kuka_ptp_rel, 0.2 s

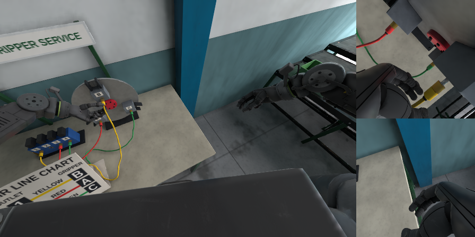R joints 93 98 -93 127 -73 62 -120, 366 -282 346, -27 71 -65, 83 -17 -53, 27, tips 13 19 104, 20 59 106, 5 59 105, -8 34 55, -18 33 50. L joints 47 78 -62 96 127 -55 106, 489 294 272, 31 -95 -9, 3 -9 100, 20, tips 12 -23 105, 20 -55 105, 5 -55 106, -8 -34 53, -18 -33 49. Torso joints 866. Base. Camera 121 -8 702, 53 -6 -84, -12 -99 0

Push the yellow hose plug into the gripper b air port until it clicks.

L: PTP_REL {A1 -0.07, A2 0.03, A3 -0.04, A4 0.21, A5 -0.06, A6 0.19, A7 0.09}
L: GRIP(19.8)
L: SET_thumb({thumb_x 1.7, thumb_y 0.0, thumb_z 0.0})
L: SET_ring({ring_x 0.1, ring_y 0.6, ring_z 2.3})
